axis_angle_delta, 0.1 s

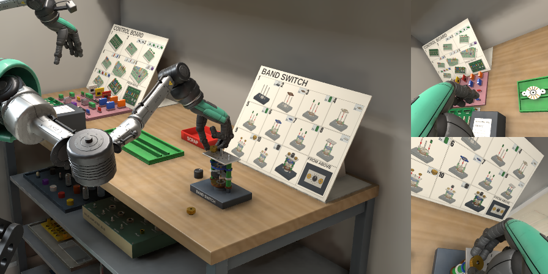R 352 -615 974, -1 0 -100, 56 -83 -1, 15, tips 16 32 124, 24 61 125, 6 63 125, -9 40 65, -21 39 59. L 507 -66 1127, 0 0 -100, -100 0 0, 96, tips 15 12 123, 21 -106 124, 4 -106 125, -13 -107 122, -28 -104 102. Base. Camera -989 -1151 1525, 87 36 -34, 39 -92 1

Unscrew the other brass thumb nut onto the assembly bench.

right position: -0.1 0.0 0.1; rotation: 0.02 0.01 1.00 28.0; gripper: 0.0; thumb: 0.1 1.6 -0.5; index: -0.1 -0.5 -0.1; middle: 0.0 -0.7 -0.2; ring: 0.0 0.0 -0.3; little: 0.1 0.1 -0.3
left position: -0.1 0.0 0.0
base: 0.0 0.0 0.0
